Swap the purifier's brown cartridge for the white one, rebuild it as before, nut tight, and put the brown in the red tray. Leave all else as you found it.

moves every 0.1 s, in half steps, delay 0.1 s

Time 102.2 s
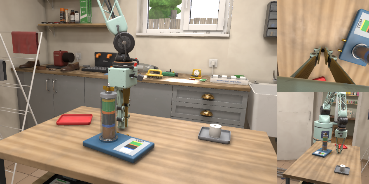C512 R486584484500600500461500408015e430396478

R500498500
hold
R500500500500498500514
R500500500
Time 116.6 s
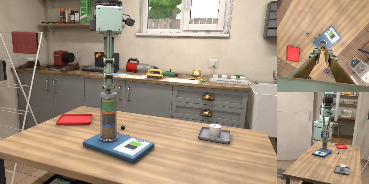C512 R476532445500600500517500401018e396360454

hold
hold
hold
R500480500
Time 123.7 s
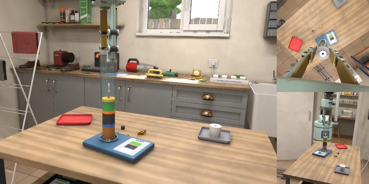C512 R475503445500600500542500409057e380350456

R502424500
R502446500
R500464500
R500484500
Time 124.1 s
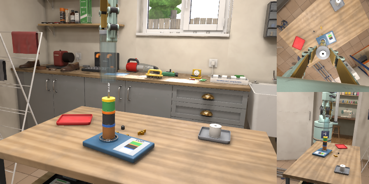C512 R475491445500600500542500409057e374347456

hold
hold
hold
R489496495
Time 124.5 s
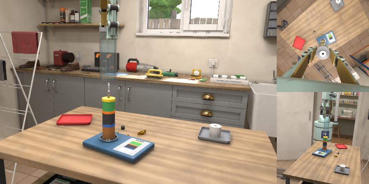C512 R475490445500600500542500409057e374347456

R474494489
R457502483
R443518480
R440536477
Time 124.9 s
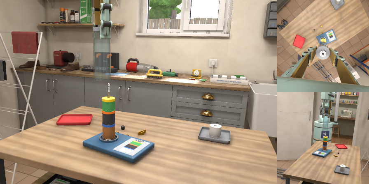C512 R469491442501600500542500409057e370345456

R440548477
R444558478
R447564481
R451566484
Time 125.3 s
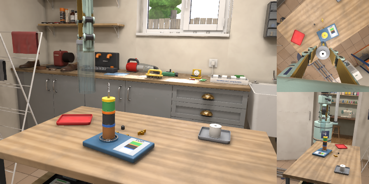C512 R455504437501600500542500409057e366343453

R455568483
R459570484
R462570486
R464574487
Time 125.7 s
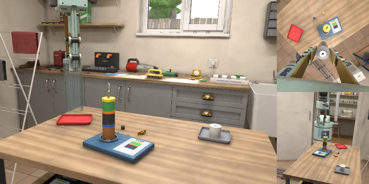C512 R446519434500600500542500409057e370345450

R468576488
R472578489
R475576492
R483572494
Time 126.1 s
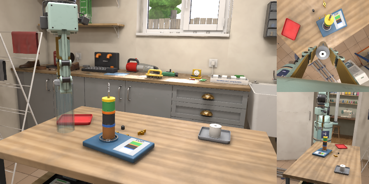C512 R441534432500600500542500409057e377349446

R488566497
R492552498
R498536500
R498524500
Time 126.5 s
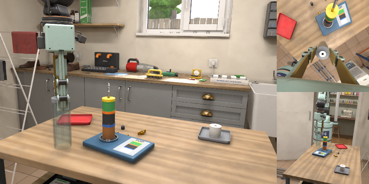C512 R438548431500600500542500409057e388356443

R500518500
R500510500
R500502500
hold
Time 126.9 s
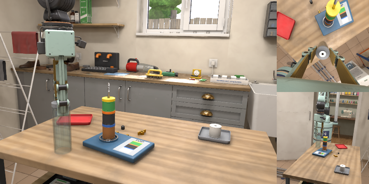C512 R438551431500600500542500409057e391359442

hold
R500502500500500500514
hold
hold
hold
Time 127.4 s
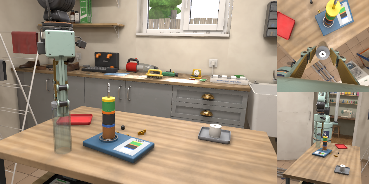C512 R438551431500600500542500409071e391359442

hold
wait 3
R515504506500500500505
R532512512
R556522522
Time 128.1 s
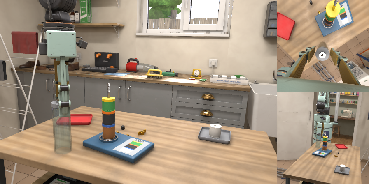C512 R440551432500600500542500409074e392359443

R573528529
R585532531
R589532532
R588532534
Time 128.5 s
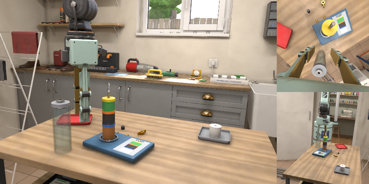C512 R458558438498600500542500409076e406369447

R583532533
R566526525
R547516518
R530510512
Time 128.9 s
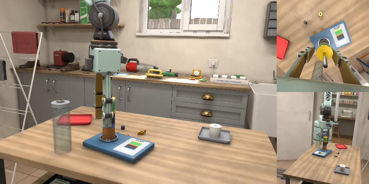C512 R472564444498600499542501409076e414376451

R519506507501500496464
R510504502501500496500
hold
R502500500
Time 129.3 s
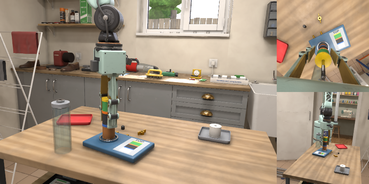C512 R475565445499600500542500409066e416379452

hold
R500500500
hold
hold
R500500500500500500490
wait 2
R500488500
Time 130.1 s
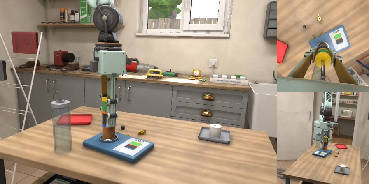C512 R476565445500600500542500409046e416378452

R500472500
R500452500
R500436500
R500418500
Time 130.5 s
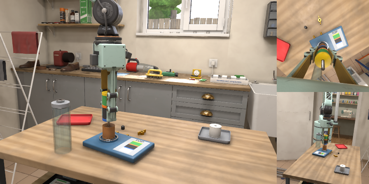C512 R475556445500600500542500409045e410373452

R500408500
R500404500
R500406500
R500414500
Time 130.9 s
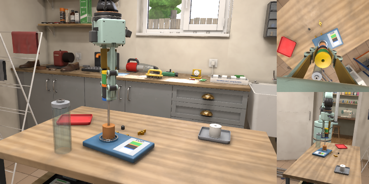C512 R476538445501600500542499409045e401365453

R500428500
R500450500
R500468500
R502484500
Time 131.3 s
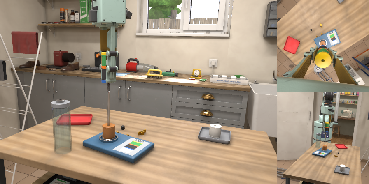C512 R475525445500600500542500409045e392358454

hold
hold
hold
R488496505500504500500
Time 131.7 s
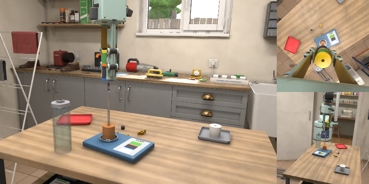C512 R475523445500600500542500409045e391357454

R476496513500508500500
R460506521500512500500
R449522524500518500500
R444542525502524500500
